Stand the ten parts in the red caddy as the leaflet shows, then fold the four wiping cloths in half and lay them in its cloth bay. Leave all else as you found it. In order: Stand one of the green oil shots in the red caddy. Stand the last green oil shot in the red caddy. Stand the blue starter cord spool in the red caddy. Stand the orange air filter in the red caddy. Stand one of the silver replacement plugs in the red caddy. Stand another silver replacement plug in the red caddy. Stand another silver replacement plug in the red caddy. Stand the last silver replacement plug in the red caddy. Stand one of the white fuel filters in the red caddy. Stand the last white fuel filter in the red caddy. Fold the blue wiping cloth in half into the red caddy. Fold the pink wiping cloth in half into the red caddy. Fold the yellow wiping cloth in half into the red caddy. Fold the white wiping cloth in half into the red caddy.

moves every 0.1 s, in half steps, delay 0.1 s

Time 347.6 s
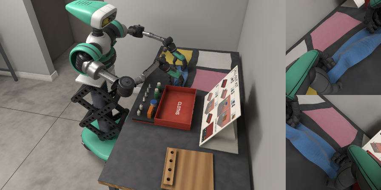C539 R547738580503600509599498490046t515516625i521578625m504578625r487578622l473580609e467693512 L560738624498600491410502543046t515484624i521423626m504422625r487423621l472420609e483694703

R500500503t500504499i500499500m500499500r500495500l500495500 L512502504t500496500i500502500m500501500r500506500l500506500
Rt501511499i500495500m500498500r500495500l500495500 Lt501489499i500506499m500503500
Rt500502500i500499500m500500501r500499500l500499500 Lt500498500i500502500m500501500r500503500l500502500
Rt500506499i500496500m500498500r500497500l500497500 Lt500493499i500505499m500503499r500504500l500504500
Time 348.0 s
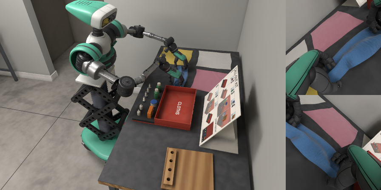C539 R547739581503600509599498490036t515524624i521574625m504576625r488573622l472575609e467693512 L562738625498600491410502543035t516476624i521427625m504425625r487428621l472426609e483694702

Rt500498500i500498500m500498500r500499500l500499500 Lt499503500i500499500m500501500r500500501l500501500
Rt500501500i500499500r500497500l500497500 Lt500494500i500503500m500502500r500503500l500503500
Rt500508498i500495499m500497499r500498500l500497500 Lt500503501i500500501r500498500l500498500
Rt500501500i500496500m500495500l500498500 Lt500498500i500501500r500503500l500502500
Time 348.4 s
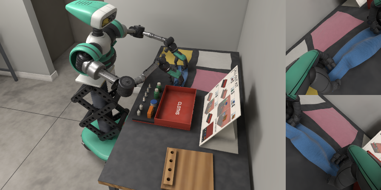C539 R547739581503600509599498490033t515525624i521572625m504574625r488570622l472572609e467693512 L562738625498600491410502543031t515474624i521429625m504427625r487430621l472428609e483694702

Lt500492498i500505499m500503499r500504500l500504500
Rt500497501i500501500m500501500r500498500l500498500 Lt500499500i500502500m500504500r500501500l500501500
Rt500506499i500497499m500500499r500497500l500497500 Lt500495499i500504500m500501500r500502500l500502500
Rt500500501i500498500m500498500r500498500l500498500 Lt500503502i500500501m500500501
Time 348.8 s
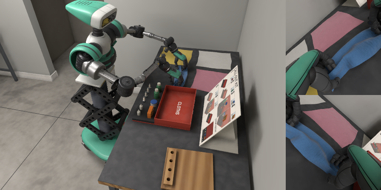C539 R547739581503600509599498490030t515525624i521570625m504571625r488569622l472571609e467693512 L562738625498600491410502543026t515471623i521432625m504430625r487432622l472430609e483694702

Rt500501501i500497501m500496501r500498500l500499500 Lt500503501m500501501r500502500l500502500
Ri500498501m500496501l500499500 Lt500497499i500503499m500502500r500504500l500504500
Rt500503500i500499500m500499500r500497500l500497500 Lt500499500i500502500r501500500l500501500
Rt501510498i500495499m500497499r500496500l500495500 Lt500498500i500502500r500502500l500502500
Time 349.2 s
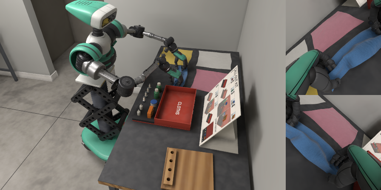C539 R547739581503600509599498490025t515527625i521567626m504568626r488566622l472569609e467693512 L562738625498600491410502543024t515471624i521434625m504431625r487435622l472433609e483694702

Rt500503500i500496500m500495500r500497500l500497500 Lt500493498i500504499m500502499r500502500l500502500
Rt500505498i500496499m500497499r500496500l500496500 Lt500498500i500503500m500504500r500502500l500502500
Rt501511496i500492498m500496499r500496500l500497500
Rt501517494i500490497m500495498r500496500l501496500 Lm500504501
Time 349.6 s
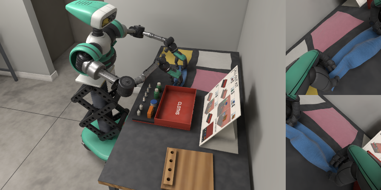C539 R547739581503600509599498490012t516536622i521562625m504564625r488561622l472563609e467693512 L562738625498600491410502543018t515468624i521437625m504435625r487437622l472435609e483694702

Rt501513496 Lt500496499i500503499m500501500r500504500l500504500
Rt501509497 Lt501488497i500507498m500502499
Rt501509497i500493498m500497500r500499500l500499500 Lt500500501i500502500m500502500r500502500l501502500
Rt501510497r500499500l500499500 Lt500502500m500501500r500503500l501502500
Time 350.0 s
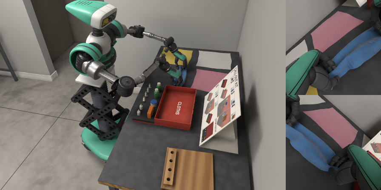C539 R547738581503600509599498490002t516542621i521559624m504561624r488559622l473561609e467693512 L562738625498600491410502543009t515462622i521441624m504437625r487440622l472438609e483694702

Rt501510496i499492497m500497499r500498500l500498500 Lt500495498i500503499m500503499r500503500l500503500
Ri499492498m500497499r500498500l500498500 Lt502484494i500509497m500506498r500504500l500504500
Rt500507497i499493498r500498500l500498500 Lt502482494i500509497
Rt501509497i500492498 Lt502487495
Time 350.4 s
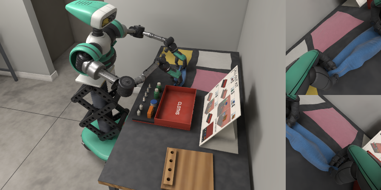C539 R547738581503600509599498490002t516543621i520559625m504560624r488557622l473559609e467693512 L562738625498600491410502543003t516459621i521443624m504441624r487443622l472441609e483694702

Rt501511496i500491497m500496499r500499500 Li499508497m500503499
Rt501512495i500490497r500499500l500499500 Lt501488495i499509497m500504499r500501500l500501500
Rt501513495
Rm501496499r500498500l500499500 Lr500501500
Rl500499500 L500500500t501487495i500510497m500504499r500501500l500501500
Rt501514494i499489496m500495498
Rl500499500 Lr500501500
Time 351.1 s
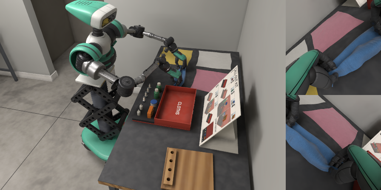C539 R547738581503600509599498490001t516542622i520558625m504558625r488554622l472556609e467693512 L562738625498600491410502543001t516458622i522443625m504442625r488445622l473444609e483694702

Lt501486494m500505498r500502500l500501500
Ri500489496 Li499510496
Ll500501500
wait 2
R500496500t502519492i499486495m501494498r500499500 L500496500t502481492i499513495m501506498
R500492500t502520491 L500492500t502479491i499514495
